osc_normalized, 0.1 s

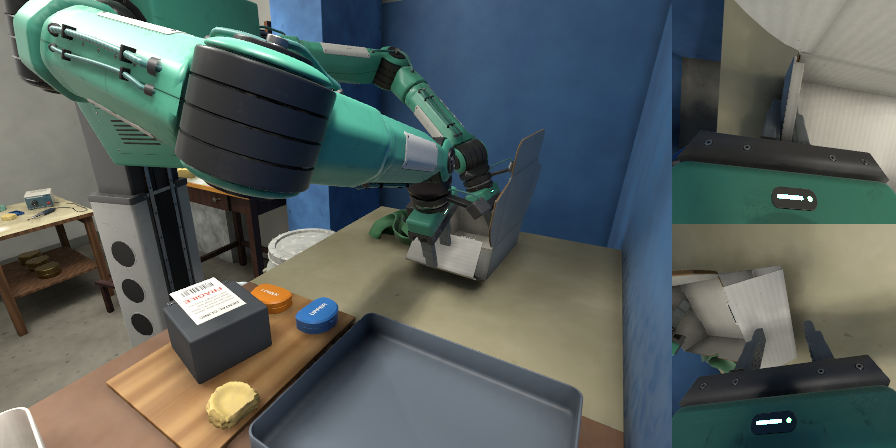R 561 22 81, 14 37 -92, -34 -86 -39, 52. L 696 294 20, 43 -16 -89, -36 -93 0, 9. Base. Camera 579 -649 396, -30 88 -37, 95 31 -3

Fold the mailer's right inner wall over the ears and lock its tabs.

[0.025, 0.063, 0.007, 0.000, 0.000, 0.000, -0.11, 0.000, 0.000, 0.000, 0.000, 0.000, 0.000, 0.87, 0.000, 0.000, 0.000]
